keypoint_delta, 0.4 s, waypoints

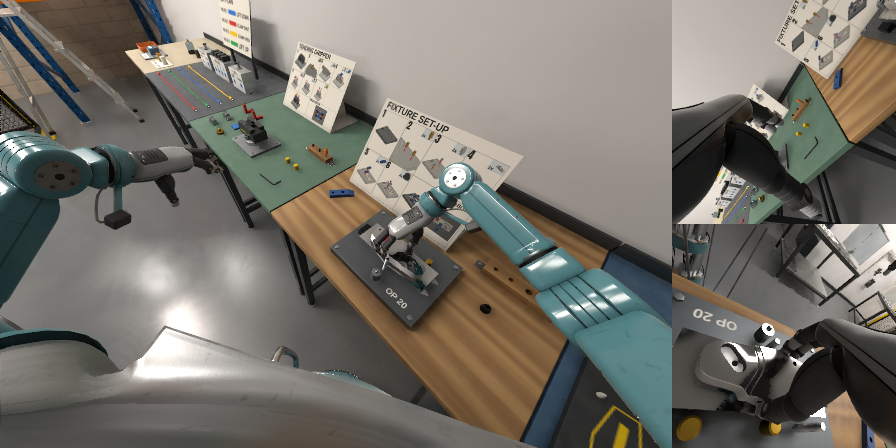R 162 505 321, 0 100 0, -97 0 -23, 65, tips 15 8 125, 24 85 125, 7 90 125. L -311 334 380, -8 91 40, -66 25 -71, 96, tips 15 12 123, 21 -106 124, 4 -106 125. Base. Camera 576, 0 78 62, 100 0 0

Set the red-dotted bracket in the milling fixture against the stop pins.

R500517500486501496515501503t503541491i498479497m500479497 L500500500 B500500500
